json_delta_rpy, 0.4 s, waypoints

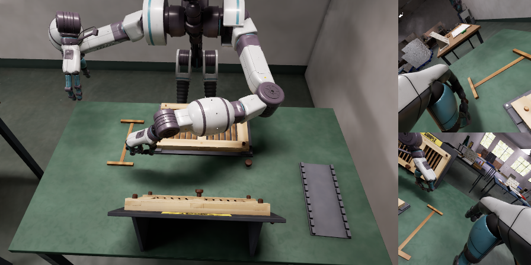R 501 -459 279, 0 0 -100, 100 0 0, 119, tips 21 -14 152, 30 130 154, 6 130 155. L 728 -192 104, 2 -5 -100, -1 100 -5, 3, tips 24 -41 133, 27 -71 135, 9 -56 78. Base. Camera 1401 80 1055, -64 -3 -76, -4 100 0

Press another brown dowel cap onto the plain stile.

{"right": {"position": {"x": 0.1, "y": -0.1, "z": 0.3}, "rotation": {"roll": -0.1, "pitch": 0.1, "yaw": 0.0}, "thumb": {"thumb_x": -0.1, "thumb_y": 0.1, "thumb_z": 0.0}, "index": {"index_x": 0.0, "index_y": -0.1, "index_z": 0.0}, "middle": {"middle_x": -0.1, "middle_y": -0.1, "middle_z": 0.0}}, "left": {"position": {"x": -99.0, "y": 43.7, "z": -9.1}, "rotation": {"roll": 0.4, "pitch": 0.9, "yaw": -18.4}, "grip": 0.00, "thumb": {"thumb_x": 0.8, "thumb_y": -5.3, "thumb_z": -2.5}, "index": {"index_x": 1.0, "index_y": 5.7, "index_z": -2.3}, "middle": {"middle_x": 0.0, "middle_y": 0.6, "middle_z": 0.6}}}
